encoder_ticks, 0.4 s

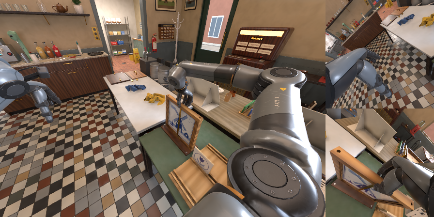R joints 79 92 -80 91 -106 91 -77, 535 -449 323, 0 11 -99, 6 -99 -11, 22, tips 16 27 123, 25 65 124, 6 65 124, -14 64 120. L joints 65 50 -34 112 55 -102 57, 600 133 481, 0 0 -100, -100 0 0, 96, tips 17 13 122, 29 -106 123, 6 -107 125, -18 -107 121. Torso joints 677. Base. Head -32 38. Camera 120 -44 725, 67 -42 -61, -53 -85 0
2949,3092,1133,3081,840,3081,1174,22,16,27,123,25,65,124,6,65,124,-14,64,120,2789,2619,1666,3319,2676,882,2693,96,17,13,122,29,-106,123,6,-107,125,-18,-107,121,677,0,0,2048,1682,2477

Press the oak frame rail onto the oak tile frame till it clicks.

2954,3095,1138,3088,845,3096,1171,7,21,64,107,23,44,116,6,53,120,-14,60,119,2789,2620,1668,3320,2677,881,2693,96,17,13,122,29,-106,123,6,-107,125,-18,-107,121,676,0,0,2048,1684,2477
